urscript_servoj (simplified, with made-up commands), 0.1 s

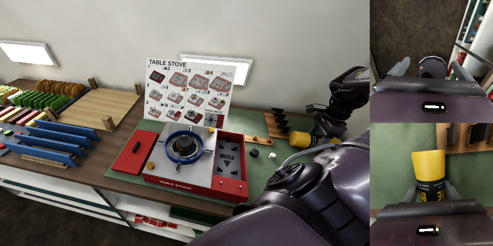R joints 19 123 -74 78 -48 41 -155, 133 -732 53, -3 4 -100, 66 -75 -5, 65. L joints 8 130 -13 117 -68 34 -19, 354 447 163, 0 0 -100, 71 -71 0, 110. Torso joints 623. Base. Head -36 43. Camera 119 -50 539, 59 -43 -68, -59 -81 0
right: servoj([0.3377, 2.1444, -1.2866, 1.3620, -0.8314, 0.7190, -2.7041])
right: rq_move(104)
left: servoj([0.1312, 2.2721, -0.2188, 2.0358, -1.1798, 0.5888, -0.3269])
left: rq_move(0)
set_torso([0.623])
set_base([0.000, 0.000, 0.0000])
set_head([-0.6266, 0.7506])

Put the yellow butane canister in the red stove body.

right: servoj([0.3320, 2.1527, -1.2791, 1.3652, -0.8367, 0.7219, -2.7046])
right: rq_move(126)
set_base([0.000, 0.000, -0.0002])
